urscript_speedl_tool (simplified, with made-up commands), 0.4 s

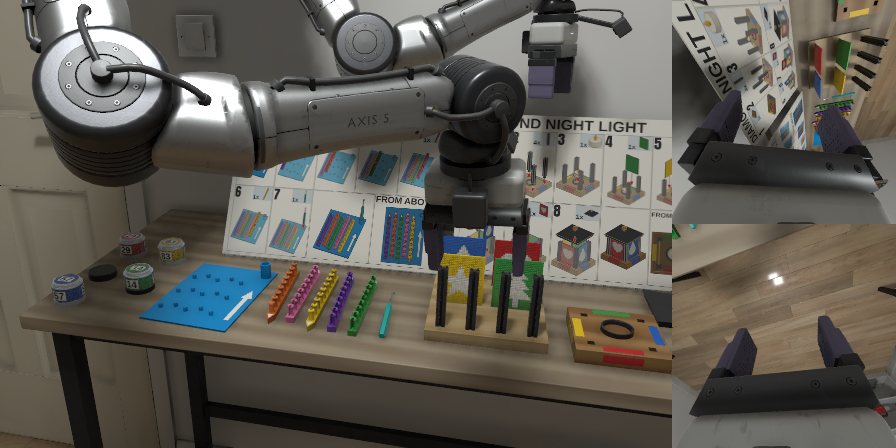R 148 276 613, 11 99 10, 94 -7 -33, 76. L 355 170 1050, 2 100 -9, -56 -6 -83, 94. Base. Camera 1300, 0 36 93, 100 1 0

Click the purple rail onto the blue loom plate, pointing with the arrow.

right: speedl(in_tool([0.141, -0.158, 0.086, 0.07, 0.17, -0.08]), a=5)
right: rq_move(185)
left: speedl(in_tool([0.000, 0.000, 0.000, 0.00, 0.00, 0.00]), a=5)
left: rq_move(0)
set_base([0.000, 0.000, 0.000])
